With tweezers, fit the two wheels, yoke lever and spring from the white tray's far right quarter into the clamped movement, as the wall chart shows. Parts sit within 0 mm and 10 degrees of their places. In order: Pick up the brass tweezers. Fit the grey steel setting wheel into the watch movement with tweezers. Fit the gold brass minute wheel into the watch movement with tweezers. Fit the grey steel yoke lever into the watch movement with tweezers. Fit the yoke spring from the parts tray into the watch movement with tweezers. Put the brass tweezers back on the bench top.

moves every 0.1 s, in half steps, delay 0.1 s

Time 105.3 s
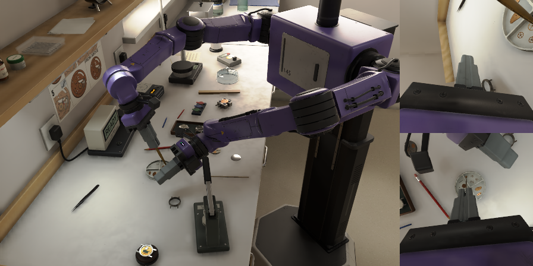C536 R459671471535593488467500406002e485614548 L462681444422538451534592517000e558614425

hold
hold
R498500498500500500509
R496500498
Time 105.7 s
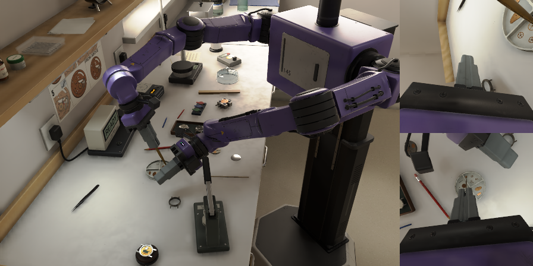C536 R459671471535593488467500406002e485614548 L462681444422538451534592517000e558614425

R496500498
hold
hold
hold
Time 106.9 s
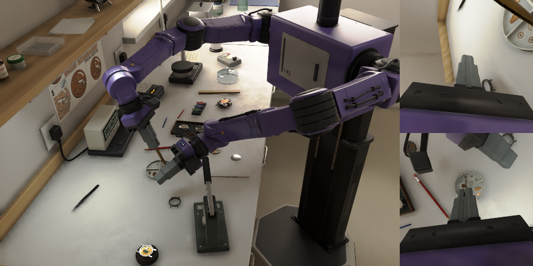C536 R459671471535593488467500406002e485614548 L462681444422538451534592517000e558614425

hold
hold
hold
hold
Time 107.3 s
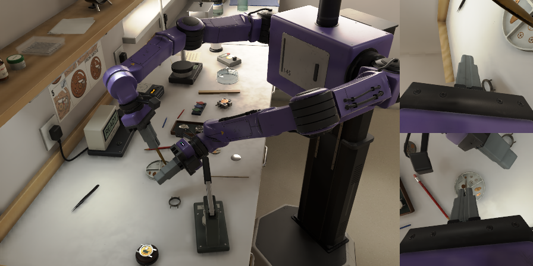C536 R459672471535593487467499406002e485614549 L462681444422538451534592517000e558614425

hold
hold
hold
R500500502502502498500
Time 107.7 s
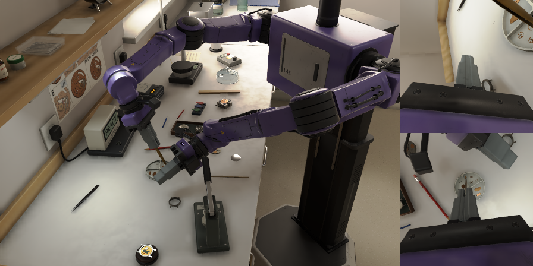C536 R459672471535593487467500406002e485614549 L462681444422538451534592517000e558614425

hold
hold
hold
hold
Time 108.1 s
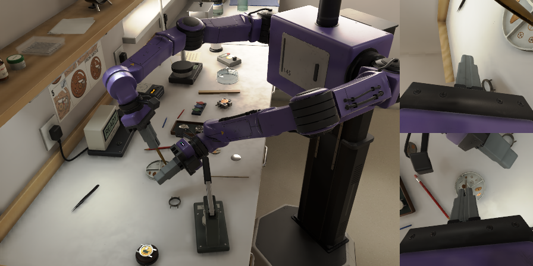C536 R459672471536592488466500406002e485615548 L462681444422538451534592517000e558614425

hold
hold
hold
R500500500498498500500
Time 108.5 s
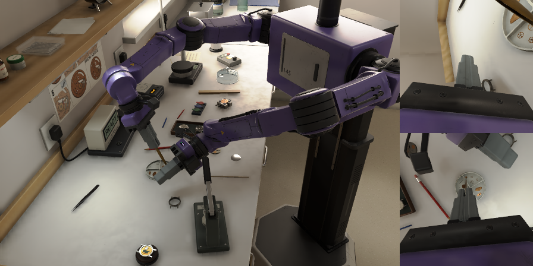C536 R459672471536592488466501406002e485615548 L462681444422538451534592517000e558614425

hold
hold
hold
hold
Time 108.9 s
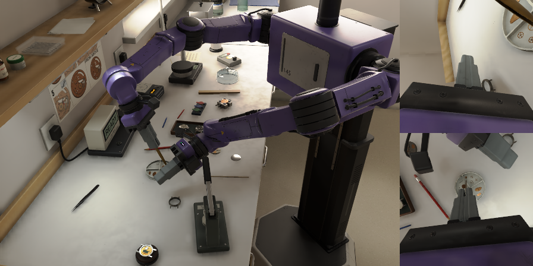C536 R459672471536592487467500406002e485615549 L462681444422538451534592517000e558614425

hold
hold
hold
hold
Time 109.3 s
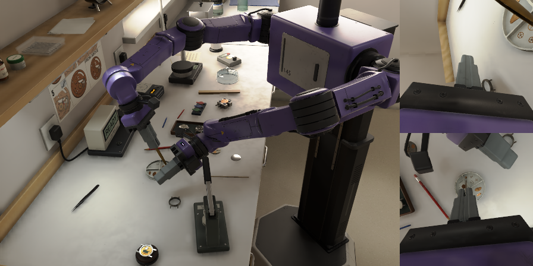C536 R459672471536592487467500406002e485615549 L462681444422538451534592517000e558614425

hold
R500502500
hold
hold
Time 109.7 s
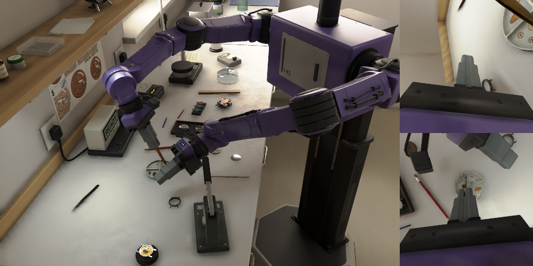C536 R459672471536592487467500406002e485615549 L462681444422538451534592517000e558614425

hold
hold
hold
hold
